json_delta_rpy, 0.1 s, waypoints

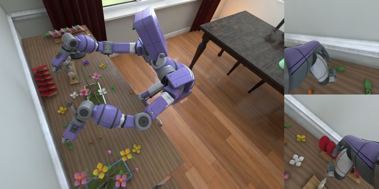R 712 -234 158, 5 1 -100, 97 26 5, 9, tips 17 30 106, 17 65 108, 6 43 74, -10 40 66. L 768 183 97, 26 -26 -93, -68 -73 1, 9, tips 17 -30 106, 18 -64 108, 7 -44 74, -10 -41 66. Base. Camera 594 555 923, -32 -46 -83, -90 43 11

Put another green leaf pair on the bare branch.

{"right": {"position": {"x": 0.6, "y": 0.3, "z": -0.6}, "rotation": {"roll": -0.1, "pitch": 0.1, "yaw": 0.1}, "thumb": {"thumb_x": 0.0, "thumb_y": 0.2, "thumb_z": 0.9}, "index": {"index_x": -0.2, "index_y": -0.1, "index_z": -0.1}, "middle": {"middle_x": 0.9, "middle_y": 0.0, "middle_z": -0.3}, "ring": {"ring_x": 0.0, "ring_y": -0.1, "ring_z": -0.7}}, "left": {"position": {"x": 0.7, "y": 15.4, "z": -23.8}, "rotation": {"roll": -1.3, "pitch": -0.6, "yaw": 4.5}, "grip": 0.10, "thumb": {"thumb_x": 0.0, "thumb_y": 0.2, "thumb_z": 0.0}, "index": {"index_x": -0.8, "index_y": -0.2, "index_z": 0.0}, "middle": {"middle_x": -0.1, "middle_y": 0.8, "middle_z": -0.8}, "ring": {"ring_x": 0.0, "ring_y": 0.0, "ring_z": -0.8}}, "base": {"forward": -0.7, "left": 0.2, "turn_left": 0.0}}
